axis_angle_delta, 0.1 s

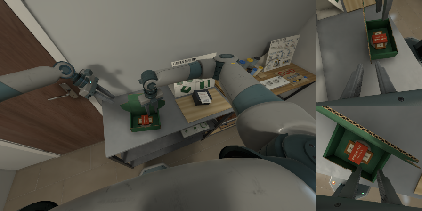R 486 -69 161, 0 1 -100, 23 -97 0, 41. L 597 157 222, -9 -52 -85, -99 13 3, 32. Base. Head -14 54. Camera 128 -16 735, 56 -15 -82, -25 -97 0

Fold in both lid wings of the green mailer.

right position: -1.1 -4.9 3.1; rotation: 0.06 -0.06 1.00 20.6; gripper: 3.2
left position: 0.0 0.0 0.0; rotation: 0.99 -0.12 0.07 0.1
